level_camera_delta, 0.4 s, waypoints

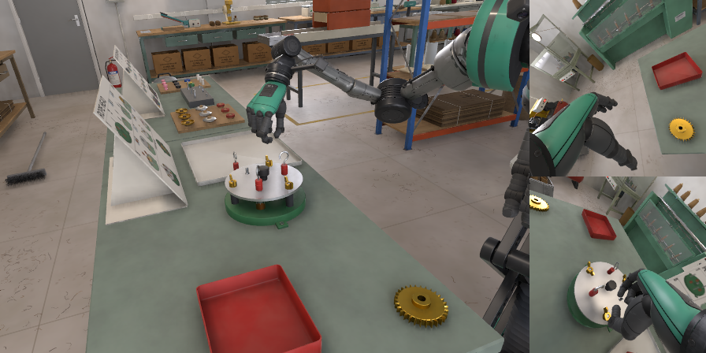R -1 331 827, -1 100 0, -52 0 -85, 7, tips 17 31 106, 18 63 108, 7 43 74, -10 41 66, -21 39 60. L 279 205 339, 0 100 0, 77 0 63, 96, tips 15 12 123, 21 -106 124, 4 -106 125, -13 -107 122, -28 -104 102. Camera 468, -3 46 89, 100 6 0

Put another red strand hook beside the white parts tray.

R527486466500461500501t501499500i500500500m500500500r500500500l501500499 L500500500
